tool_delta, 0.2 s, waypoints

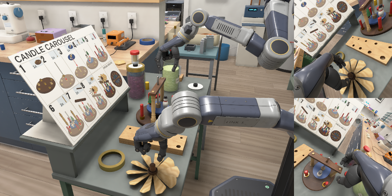R 77 368 956, -5 99 -13, -95 -1 30, 38, tips 15 20 124, 24 73 126, 6 73 126, -10 40 61, -22 40 56. L 4 491 560, 0 100 1, 77 1 -64, 40, tips 14 -20 124, 24 -74 125, 7 -75 125, -10 -40 66, -21 -39 59. Base. Camera 1380, -1 47 88, 100 2 0

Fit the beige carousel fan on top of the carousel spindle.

R465466500500500500501t500500500i500500500m500500500r500500502l501499503 L497502515499500503500t500500500i500500500m500500500l500500499 B500500500
